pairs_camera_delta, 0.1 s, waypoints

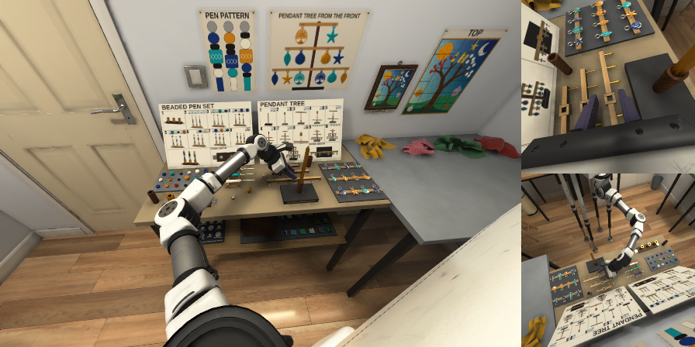R 141 0 765, 70 50 51, 8 65 -75, 36. Base. Camera 545, 0 -75 -66

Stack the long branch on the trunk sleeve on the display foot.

position x=+6 y=+12 z=+12 rotation rx=-0.1 ry=-0.5 rz=-0.4
